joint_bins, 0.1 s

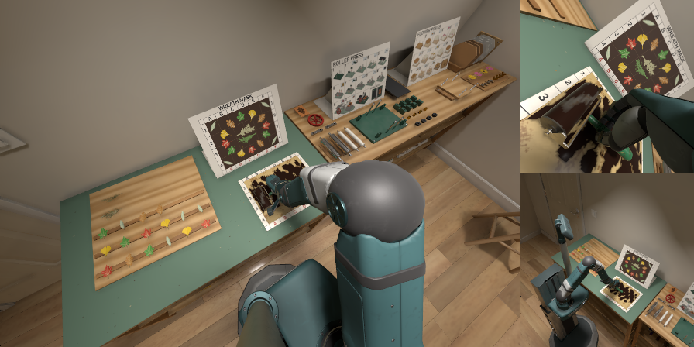R joints -72 39 122 -20 -20, 214 486 47, 21 -1 -98, 4 100 0, 10, tips 14 33 124, 23 58 125, 6 59 125. Torso joints 653. Base. Head 58 60. Camera -25 232 788, 27 42 -87, 85 -53 0

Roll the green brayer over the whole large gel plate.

139 130 122 129 114 0 128 128 128 128 128 128 128 128 128 128 128 128 128 128 128
